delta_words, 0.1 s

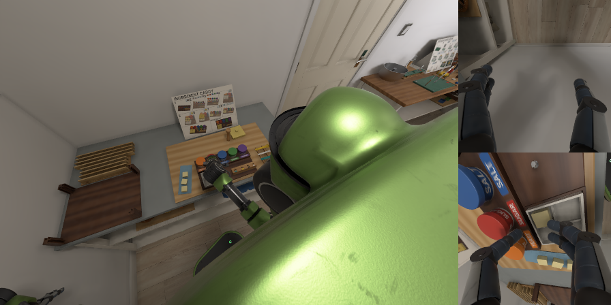R -104 790 429, -16 95 25, 5 26 -96, 40, tips 0 -29 145, 12 28 147, -12 29 146. L -639 787 -178, -14 99 2, 25 6 -97, 126, tips 0 75 145, 12 -74 147, -12 -74 147. Base. Head -45 55. Camera 871, 0 82 57, 100 0 0

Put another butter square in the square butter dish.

R left 13 up 3 cw 21 tipleft 12 open 2t500499500i500500500m500500500 L right 0
